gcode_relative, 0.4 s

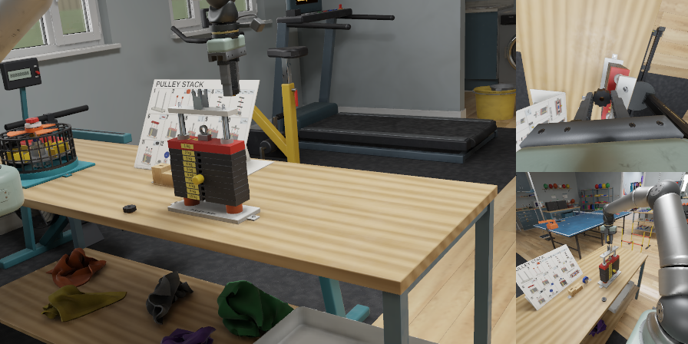R 538 -363 1079, 1 -1 -100, -96 -27 0, 32. Base. Camera -536 -1310 1294, 74 61 -28, 61 -78 -9

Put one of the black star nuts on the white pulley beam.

G91 G1 X-30.1 Y-8.6 Z8.5 A-0.2 B0.0 C25.8 S22.2
